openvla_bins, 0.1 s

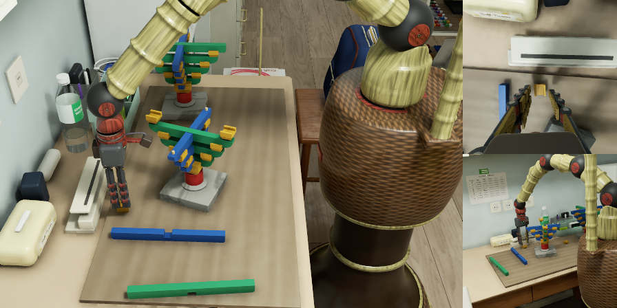R -278 101 1322, 0 79 61, -8 -61 79, 41. Camera 955, 0 -79 -61

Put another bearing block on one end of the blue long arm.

128 134 132 128 128 128 80
